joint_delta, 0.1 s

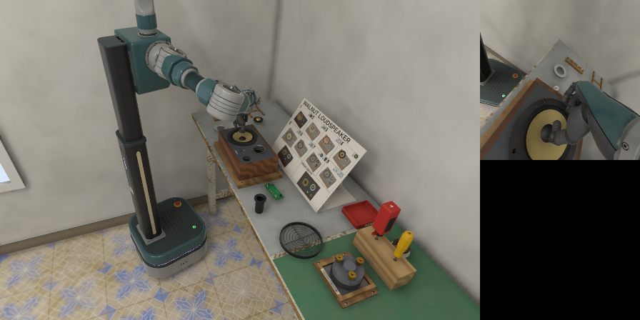R joints 62 89 -89 126 96 -47 -48, 326 -250 110, -3 -13 -99, 23 96 -13, 26, tips 16 18 106, 17 74 107, 6 43 74, -10 40 66, -21 39 60. Torso joints 771. Base. Camera -391 -1242 898, 47 63 -62, 82 -57 3

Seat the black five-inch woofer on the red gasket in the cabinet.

R505497507502502491508501t500499500i500501500m500500501r500500500l500500501 B500500500
